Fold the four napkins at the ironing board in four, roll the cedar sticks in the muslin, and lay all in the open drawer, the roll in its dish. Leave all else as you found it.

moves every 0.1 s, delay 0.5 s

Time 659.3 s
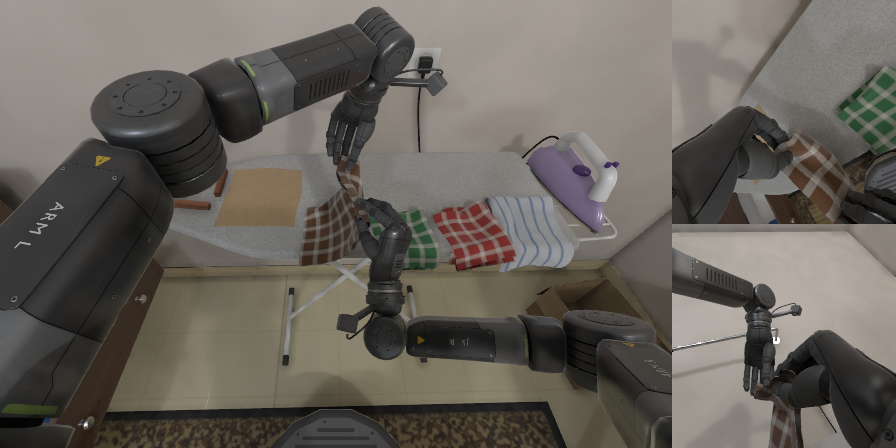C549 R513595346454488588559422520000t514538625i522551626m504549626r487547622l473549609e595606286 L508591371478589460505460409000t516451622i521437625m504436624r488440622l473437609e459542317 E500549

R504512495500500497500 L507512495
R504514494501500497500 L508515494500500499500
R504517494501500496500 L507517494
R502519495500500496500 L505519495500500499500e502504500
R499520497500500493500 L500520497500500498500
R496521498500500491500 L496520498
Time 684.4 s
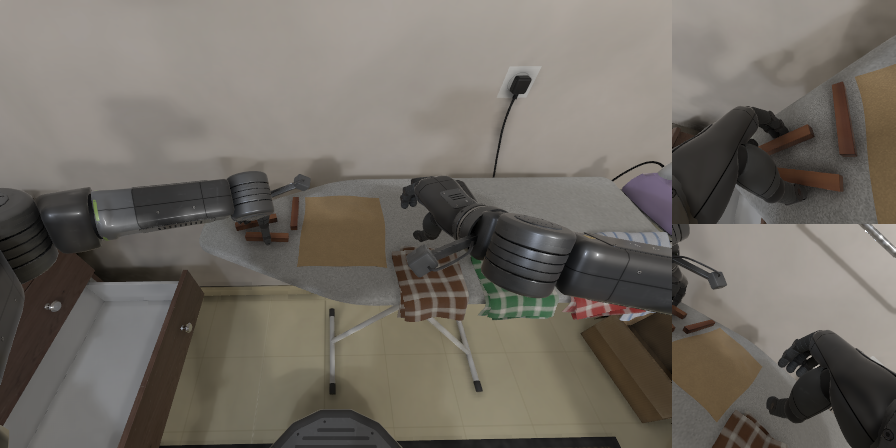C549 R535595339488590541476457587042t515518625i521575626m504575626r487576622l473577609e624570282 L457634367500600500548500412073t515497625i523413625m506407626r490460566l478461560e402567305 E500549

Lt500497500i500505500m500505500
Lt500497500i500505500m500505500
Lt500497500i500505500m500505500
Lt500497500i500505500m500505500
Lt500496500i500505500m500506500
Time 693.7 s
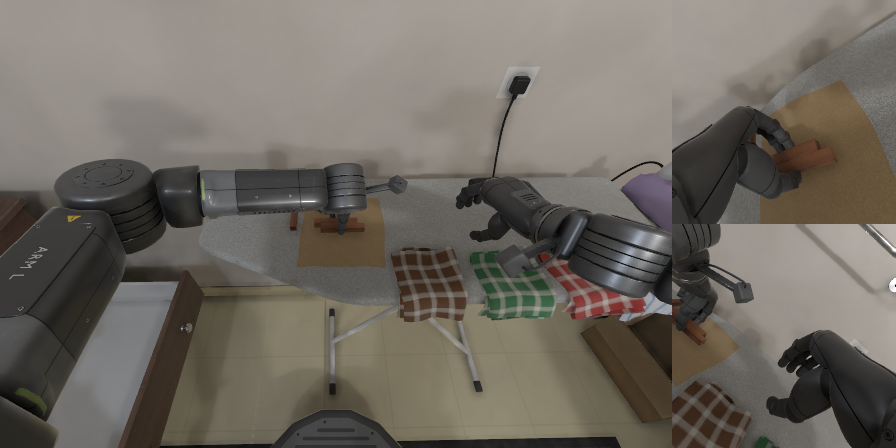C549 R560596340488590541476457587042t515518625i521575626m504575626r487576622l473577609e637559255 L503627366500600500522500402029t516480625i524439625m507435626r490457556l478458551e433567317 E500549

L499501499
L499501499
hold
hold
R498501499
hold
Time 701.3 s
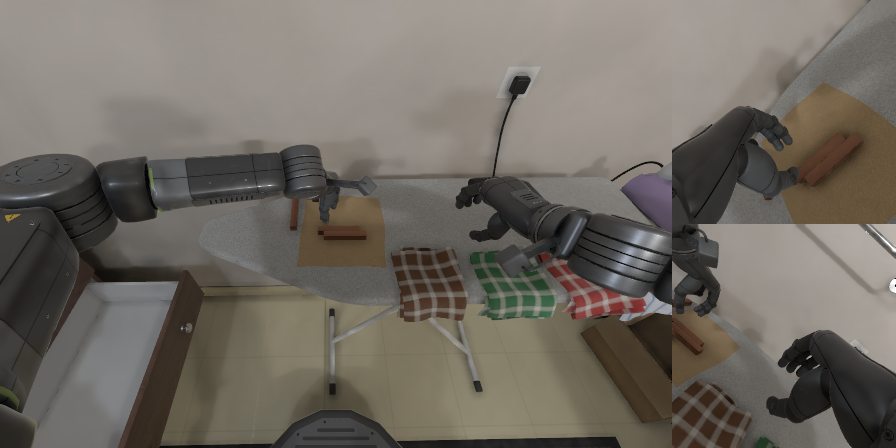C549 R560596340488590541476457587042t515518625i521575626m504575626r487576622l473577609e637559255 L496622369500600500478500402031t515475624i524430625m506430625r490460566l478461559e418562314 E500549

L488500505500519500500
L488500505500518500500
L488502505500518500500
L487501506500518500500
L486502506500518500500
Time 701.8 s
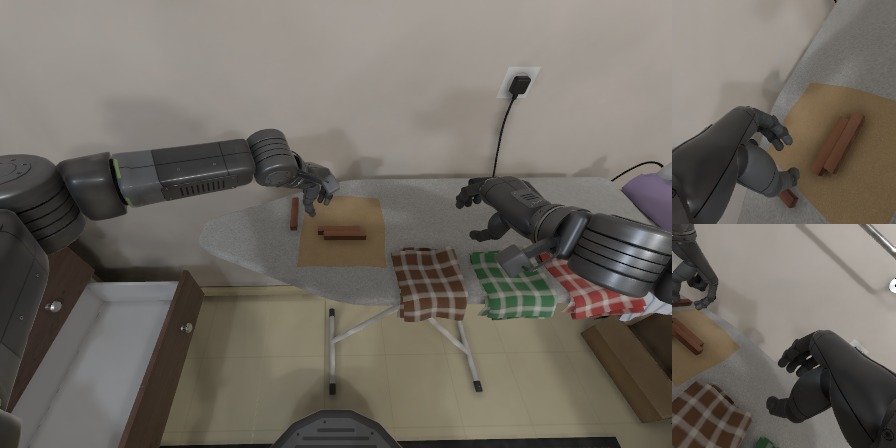C549 R560596340488590541476457587042t515518625i521575626m504575626r487576622l473577609e637559255 L491620372500600500448500414031t515476624i524430625m507430625r490460566l478461560e411561311 E500549

L486502506500518500500
L486503506501519500500
L487502506501519500500
L488503506500519501500
L489503506500519501500
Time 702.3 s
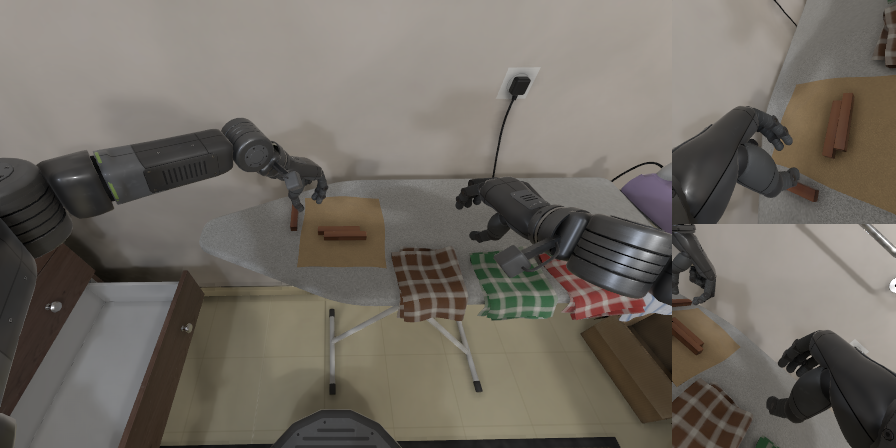C549 R560596340488591541476457587042t515518625i521575626m504575626r487576622l473577609e637559255 L485621375500600500424500435031t515476624i524430625m506430625r490460566l478461560e408561309 E500549

L490505505500518500500
L492505503500518500500
L494506502500518500500
L496507501501515500500
L497510500501510500500
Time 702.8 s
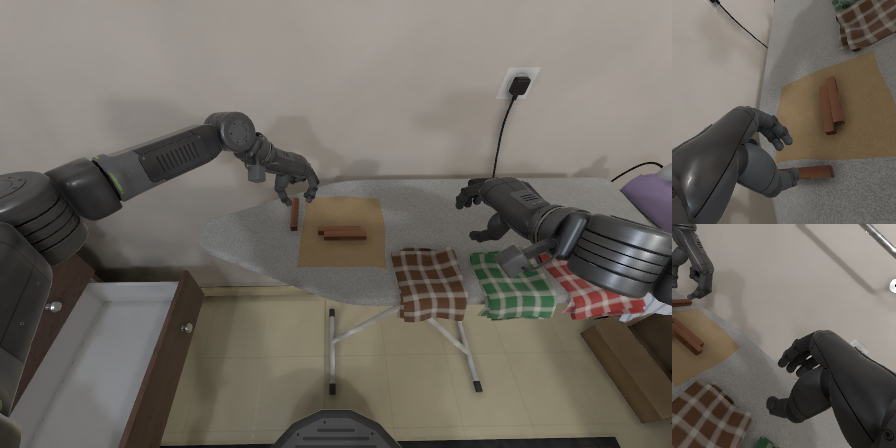C549 R560596340488590541476457587042t515518625i521575626m504575626r487576622l473577609e638559255 L478621378500600500407500462031t515476624i524430625m506430625r490460566l478461560e410566309 E500549

L498512499500506500500
L499513499500502500500
L500510499e502499502
hold
L498500500
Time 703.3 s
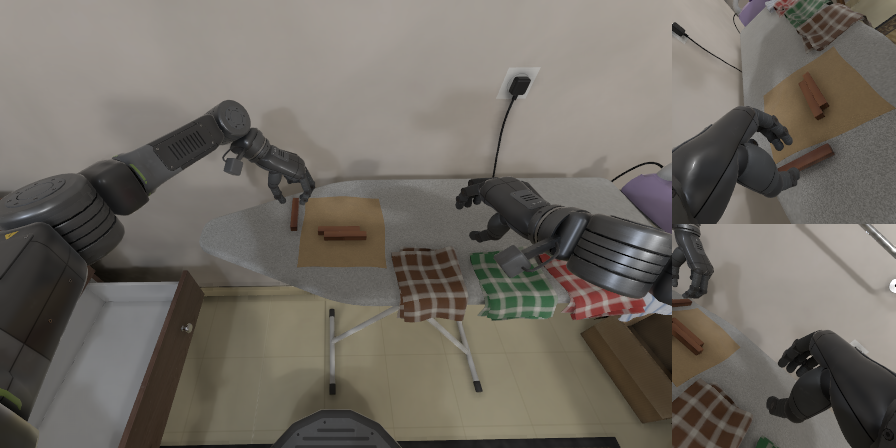C549 R560596340488590541476457587042t515518625i521575626m504575626r487576622l473577609e637559255 L475624380500600500400500492031t515476624i524430625m506430625r490460566l478461560e418569312 E500549

hold
hold
hold
L499504499
L500507499
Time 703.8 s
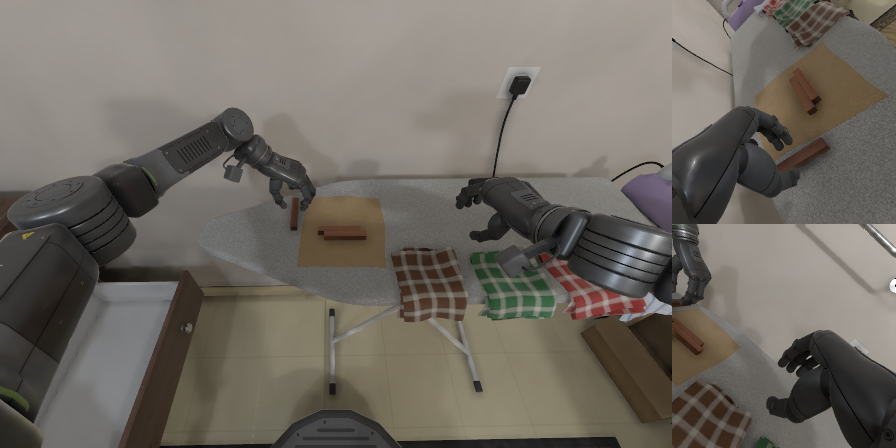C549 R560596340488590541476457587042t515518625i521575626m504575626r487576622l473577609e637559255 L475628380500600501400500497031t515476624i524430625m506430625r490460566l478461560e421570313 E500549

L500511499
L500512499
L499512498499500500500
L500508498
L500505499
hold
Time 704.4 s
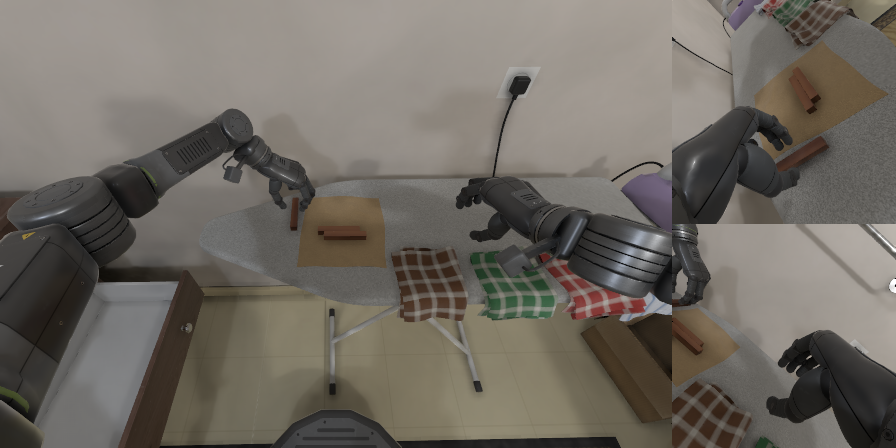C549 R560596340488590541476457587042t515518625i521575626m504575626r487576622l473577609e637559255 L475629380500600501400500497031t515476624i524430625m506430625r490460566l478461560e421571313 E500549

hold
hold
Lt500496500i500505500m500505500
hold
Lt500496500i500505500m500505500
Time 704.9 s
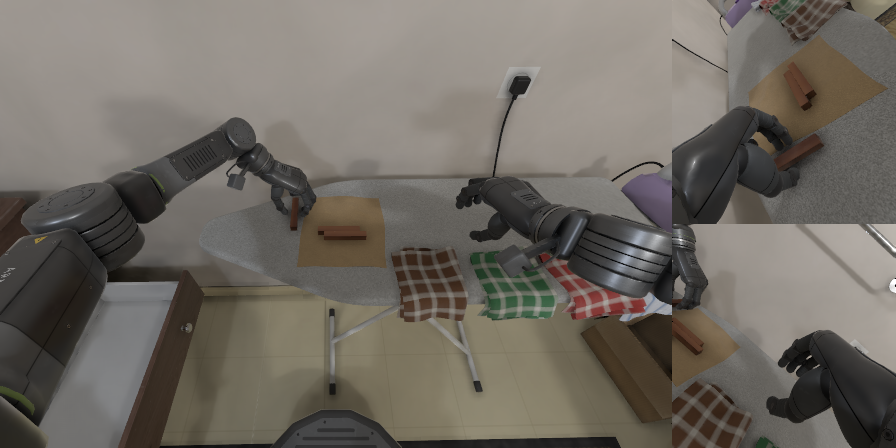C549 R560596340488590541476457587042t515518625i521575626m504575626r487576622l473577609e637559255 L475634380500600500400500497031t515476624i524430625m506430625r490460566l478461560e423573313 E500549

Lt500496500i500505500m500505500
Li500505500m500505500
Lt500497500i500505500m500505500
Lt500497500i500505500m500505500
Lt500496500i500505500m500505500
Lt500501500i500502500m500501500
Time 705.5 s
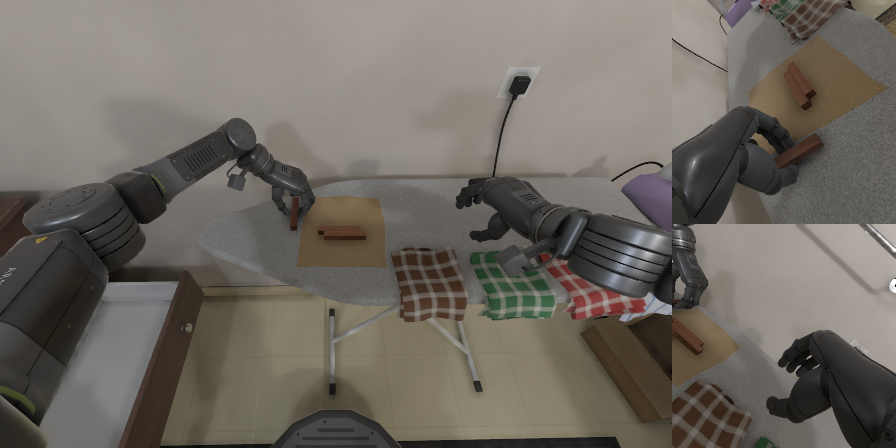C549 R560596340488590541476457587042t515518625i521575626m504575626r487576622l473577609e637559255 L475634380500600500400500497022t515472624i524435625m506435625r490460566l478461560e423573313 E500549

Lt500496499i499502499m500502499r500500499l501499499
Lt501491497i499503498m499503498r500500497l501499497
Lt501487496i499504498m499504497
Lr500500497l501500497
Lt501489497i499506498m500505498r500500497l501500498
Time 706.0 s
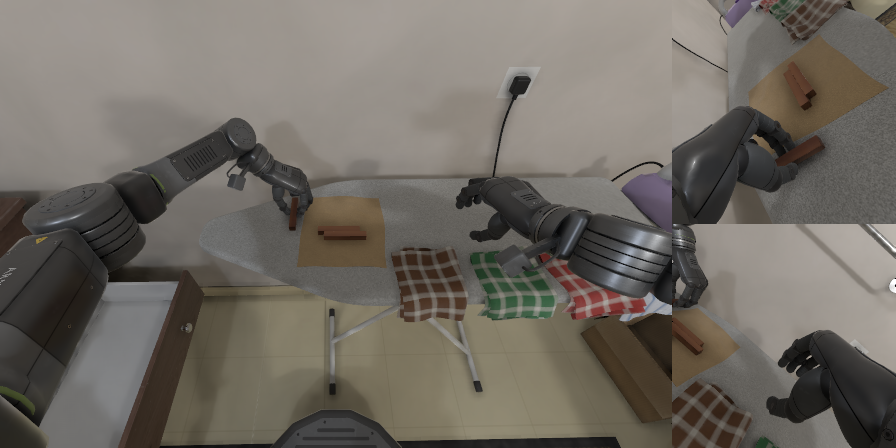C549 R560596340488590541476457587042t515518625i521575626m504575626r487576622l473577609e637559255 L475634380500600500400500497014t515470625i524441626m507441626r490460566l478461560e423573313 E500549

Lm500506498r500500497l500500498
Lr500500497l500500498
Lr500500497l500500498
hold
Lm500505498r500499497l500499498
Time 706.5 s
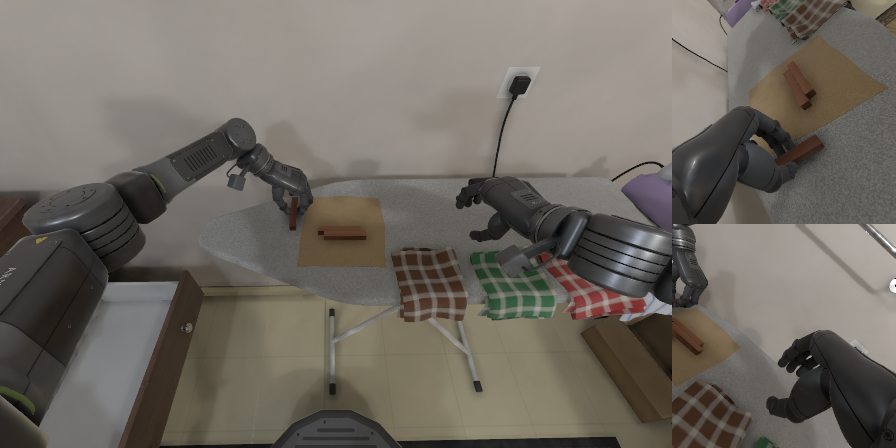C549 R560596340488590541476457587042t515518625i521575626m504575626r487576622l473577609e637559255 L475634380500600500400500497012t515468624i524441625m506441625r490460563l479461557e423573313 E500549

hold
hold
Lr499499499l500499498
hold
hold
L499495499r500499499
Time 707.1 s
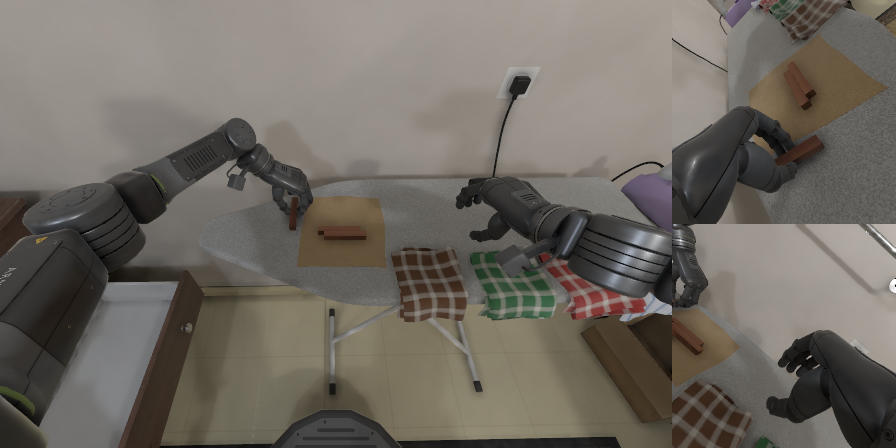C549 R560596340488590541476457587042t515518625i521575626m504575626r487576622l473577609e637559255 L475634380500600500400500497012t515468624i524442625m506441625r491460558l479460553e423573313 E500549

L499488499
L499481499
L499478499501499500500
L499481499501494500500
L500487498500488500500
L503492497500484500500
L506493496500483500500e482489494
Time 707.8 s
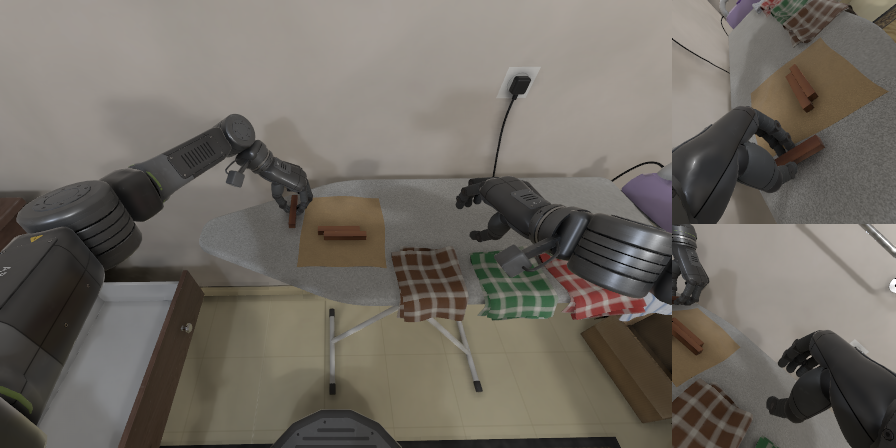C549 R560596340488590541476457587042t515518625i521575626m504575626r487576622l473577609e637559255 L475631380500600500400500497012t515468624i524442625m507441625r490458556l478459551e422572313 E500549

L508494494500482499500
L510494493500482499500
L512495492500482500500
L513496492500482500500
L514497491500481500500
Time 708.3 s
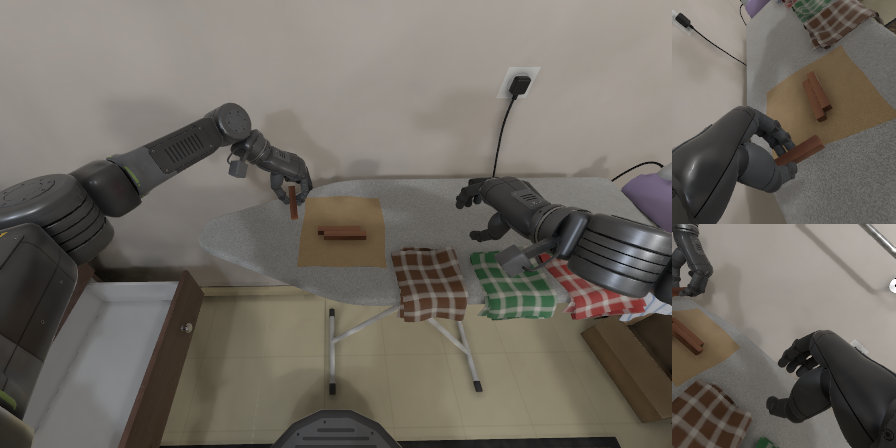C549 R560596340488590541476457587042t515518625i521575626m504575626r487576622l473577609e637559255 L476623379499600500402500480012t515468624i524442625m507441625r490458556l478459551e415568311 E500549

L514497491500481499500
L515498491500482499500e500483502
L514499491500482500500
L514499491500482500500
L513499491500481500500
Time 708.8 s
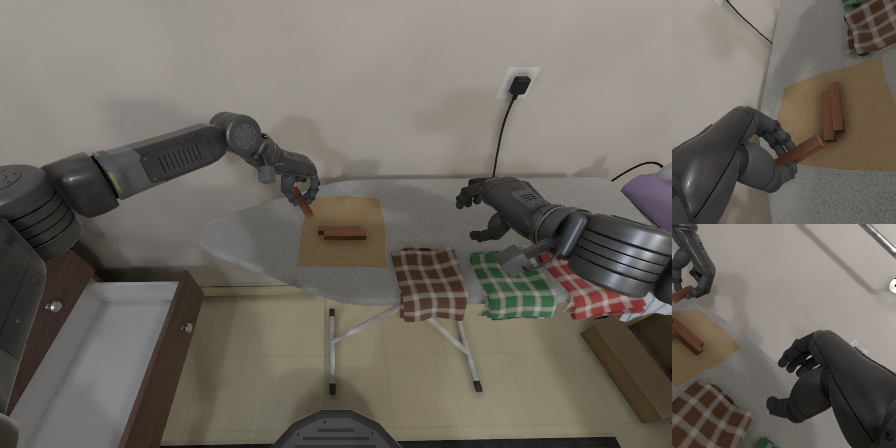C549 R560596340488590541476457587042t515518625i521575626m504575626r487576622l473577609e637559255 L482620376500600500413500450012t515468624i524442625m507441625r490458556l478459551e409563309 E500549

L512501491500481500500
L512501492500481500500
L513502491500481499500
L513502491500482499500
L513503491500482500500
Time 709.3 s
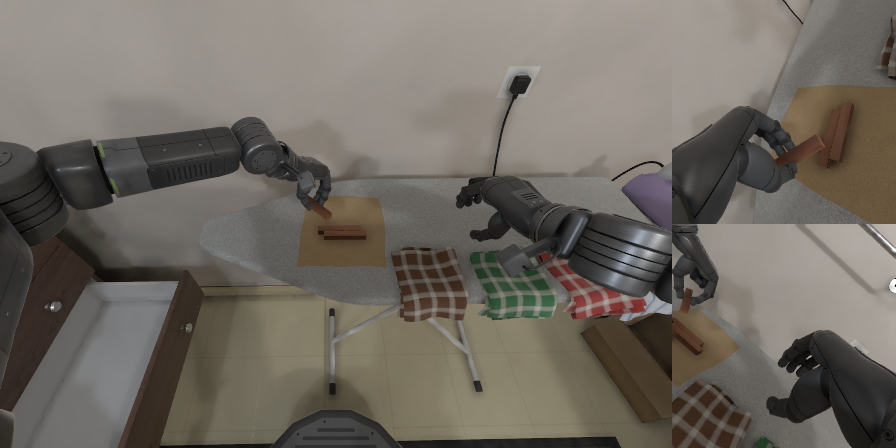C549 R560595340488590541476457587042t515518625i521575626m504575626r487576622l473577609e637559255 L490619372500600500433500426012t515468624i524442625m507441625r490458556l478459551e409557310 E500549

L513503491500481500500
L513504491500481500500e521500507
L512505493500482500500e520500506
L510506494500482500500e522501506
L508508495500482500500
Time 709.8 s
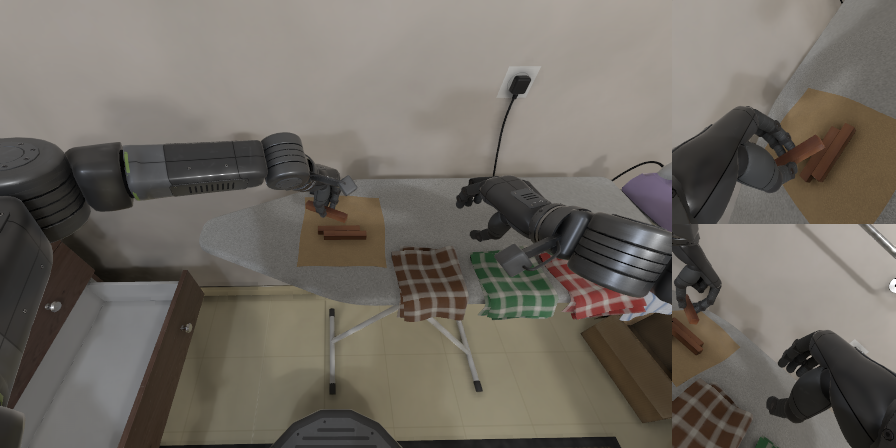C549 R560595340488590541476457587042t515518625i521575626m504575626r487576622l473577609e637559255 L496619368500600500460500408012t515468624i524442625m507441625r490458556l478459551e415557313 E500549

L506510497500486500500
L504513498500491500500
L502515499
L501514499
L500509499
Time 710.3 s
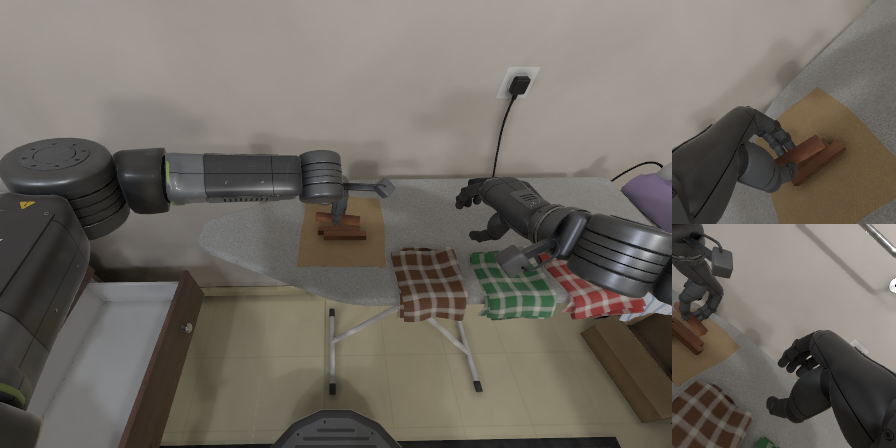C549 R560596340488590541476457587042t515518625i521575626m504575626r487576622l473577609e637559255 L503622365500600500492500400012t515468624i524442625m507441625r490458556l478459551e424559316 E500549

hold
L499501500
L499501499
hold
L499501499
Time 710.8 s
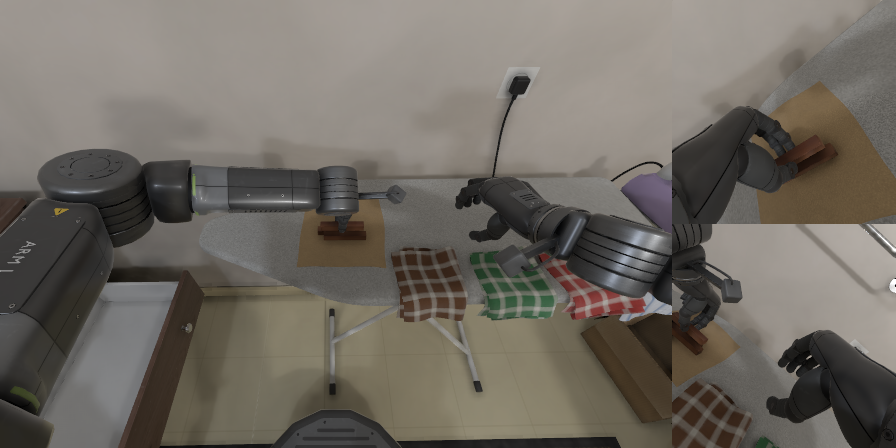C549 R560596340488590541476457587042t515518625i521575626m504575626r487576622l473577609e637559255 L505628365500600500503500400012t515468624i524442625m507441625r490458556l478459551e430563317 E500549

hold
L499503499
L499504499
L499505499
L499505499
L499505499
hold
L499500499
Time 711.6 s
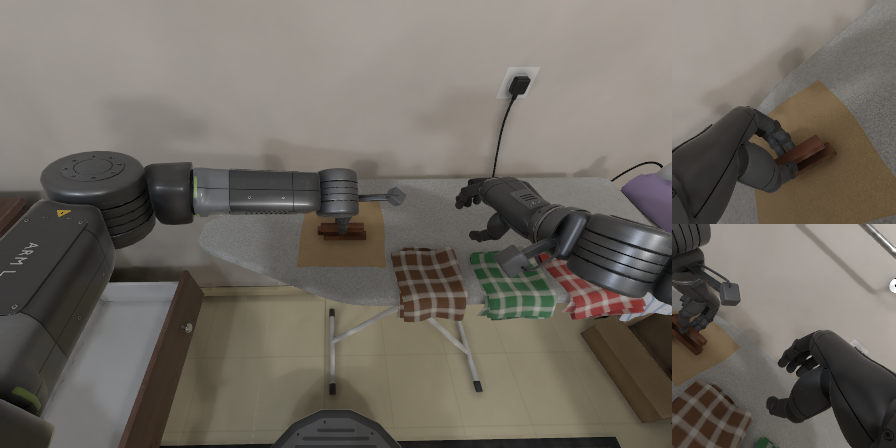C549 R560596340488590541476457587042t515518625i521575626m504575626r487576622l473577609e637559255 L505629365500600500503500400012t515468624i524442625m507441625r490458556l478459551e431564317 E500549

hold
hold
hold
L499501499
hold
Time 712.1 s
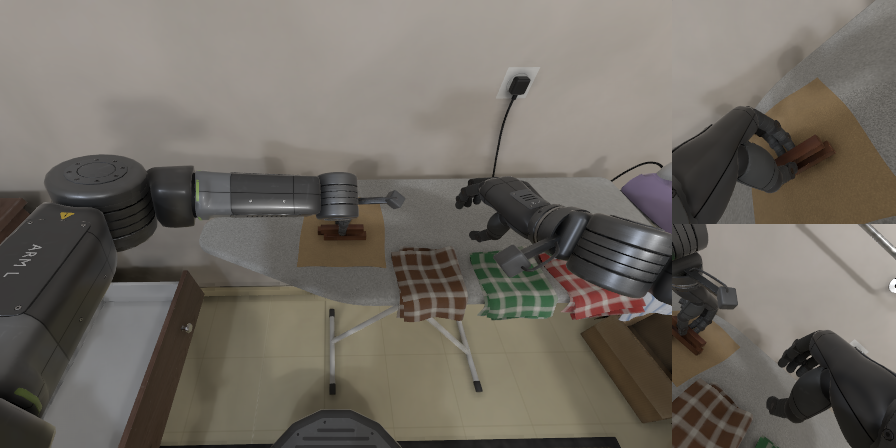C549 R560596340488590541476457587042t515518625i521575626m504575626r487576622l473577609e637559255 L505630365500600500503500400012t515468624i524442625m507441625r490458556l478459551e431565317 E500549

Lt500494499i499503499m500503499r500499500
Lt500499500i500501500m500501500r500499500
Lt500501500i500499500m500499500r500501500
Lt500501500i500498500m500498500r500501500
Lt500502500i500498500m500497500
Lt500502500i500497500m500497500
Lt500506500i500492500m500492500r500501502l500501501
Lt500504500r500501504l500501503
Li500494500l501502507
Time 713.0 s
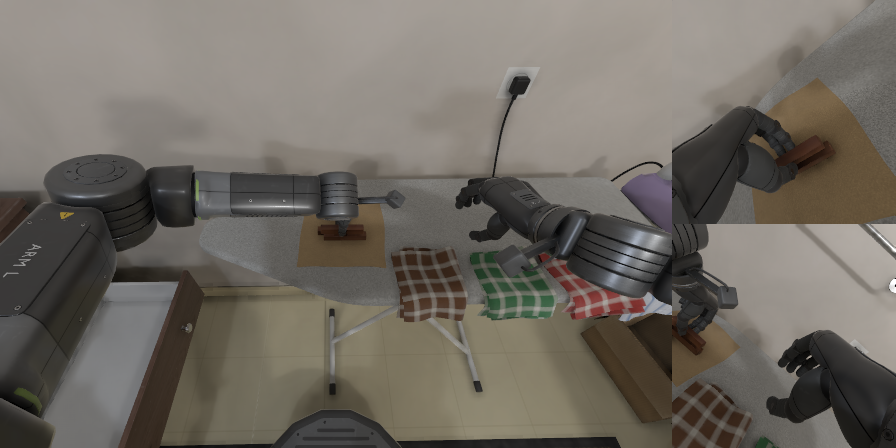C549 R560596340488590541476457587042t515518625i521575626m504575626r487576622l473577609e637559255 L505630365500600500503500400015t515470624i524440625m507440625r490458556l478459551e431565317 E500549

Lr500501506
Ll500500503
Lr500500504l500500502
Lr500500502l500500502
Lr500500502
hold
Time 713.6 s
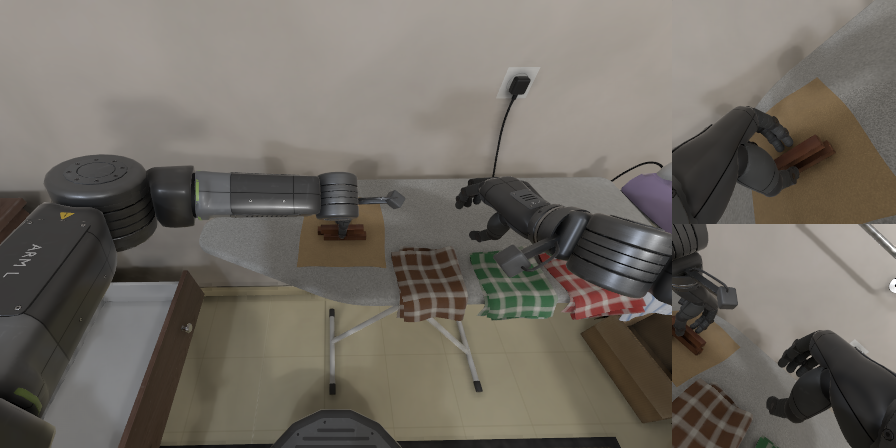C549 R560596340488590541476457587042t515518625i521575626m504575626r487576622l473577609e637559255 L505630365500600500503500400028t515475624i524432625m507432625r490459560l478460554e431565317 E500549

hold
Ri500501500
Rt500495500i501507501m500504500r500497499
Rt500485501i502515501m501513501r501482490l502489498
Rt500475500i502525500m501523501r502467471l505471486
Rt501475498i502524498m502526500r502469453l506462464
Rm502519498r502482459l503474455
Rm501510498l501490467
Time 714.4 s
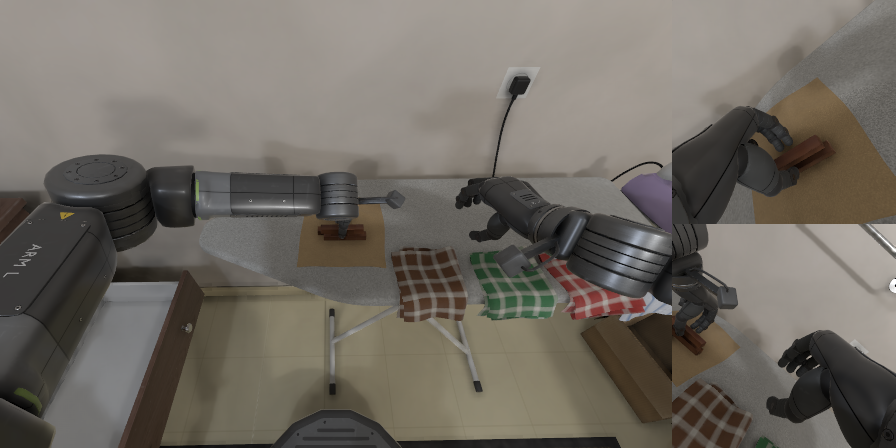C549 R560596340488590541476457587042t515518625i521575626m504575626r487576622l473577609e637559255 L505630365500600500503500400029t515475624i524431625m507431625r490460566l479461559e431565317 E500549

Rl500501486
Rm500501500r500501495l501501495
hold
Rt500507501i500494501m500496500 L499500499
R498501499t499511501i500488501m500490500l500500499 L499498499
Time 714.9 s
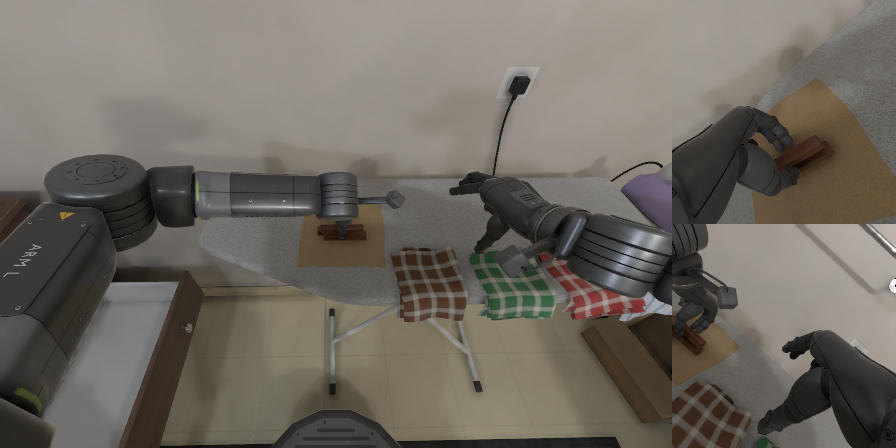C549 R560596340488590541476457587096t515490624i523604625m506603626r490539577l478538576e637559255 L505630365500600500503500400029t515475624i524431625m507431625r490460566l479461559e431565317 E500549

R498502499t499513501i500486501m500488500 L499495499
R497504499t500513500i500488500m500488500 L499491500
R497505499t500512500i500489500m500488500 L499489500
R497505499t500513500i500489500m500488500 L500488500
R497505499t500514500i500489500m500488500 L500489499
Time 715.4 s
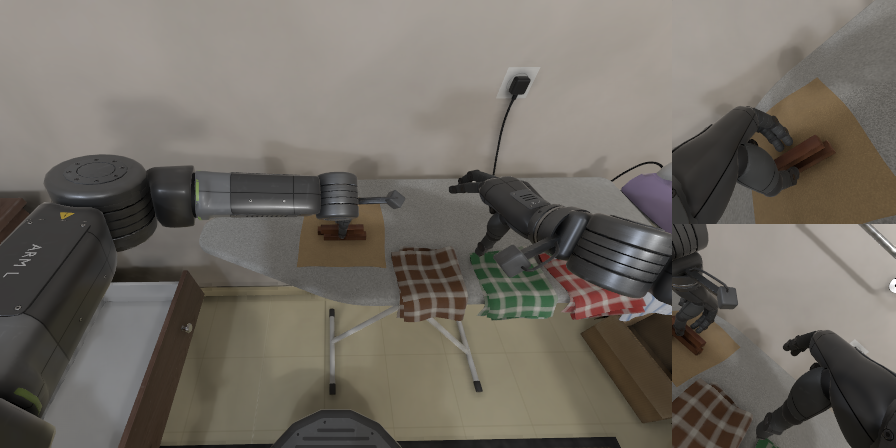C549 R560596340488590541476457587096t516489623i523604625m506606625r490540567l479539560e637559255 L505630365500600500503500400029t515475624i524431625m507431625r490460566l479461559e431565317 E500549

Rt500512500i500489500m500488500 L499491499
R498503499t500510500i500488500m500488500 L499493499
Rt500509500i500488500m500488500
Rt500509500m500488500
Rt500505500i500494500m500495500
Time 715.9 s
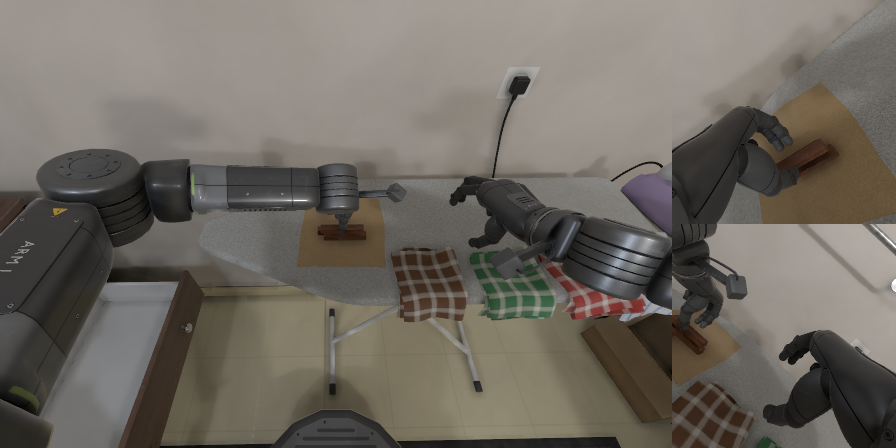C549 R559597340488590541476457587061t515509624i523584626m506587625r490540567l479539560e637560256 L505626365500600500503500400029t515475624i524431625m507431625r490460566l479461559e430563317 E500549

Rt500504500m500495500
Rt500501500m500499500r500500499 Lm500501500
R497502500499500500500t500502500m500497500 L496500498500501499500t500495500i500505500m500505500
R494504501498499499500t501504499i500497499m500498499 L493499496500502499500
R489508502496498498500t501509497i500495498m500496498r500501498l500500498 L488498493500504500500i500505500
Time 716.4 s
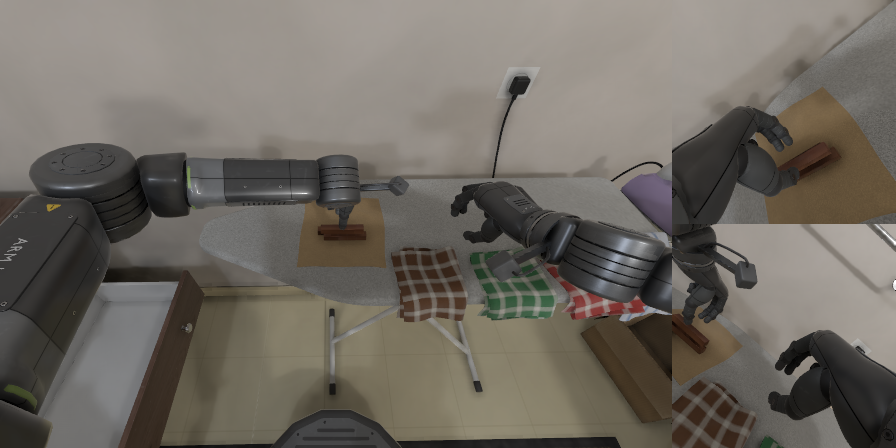C549 R558598340488590541476457587027t515525625i523567626m506568625r490540567l479539560e637560256 L505623365500600500503500400029t515475624i524431625m507431625r490460566l479461559e430561317 E500549

R485511504494498498500t500501500i501500500m500499500r500501500l501500500 L484497491500506500500t501497499i499501499
R482514505492498497500i500502501m500501501l500500501 L480497489500507500500t501493498i499503499m499504499r500499498l500500498
R480515506492498497500i500503501r500500501l500500501 L479498488500508500500t500499500i500501500m500501500r500499500l501500500e474490493
R479516506491497497500 L480499487500509500500t500497499i500502500m500502499r500500499l500500499e474491492
R479516506491497497500 L482499487500509500500t500494499i500504500m500503499r500500497l500499498
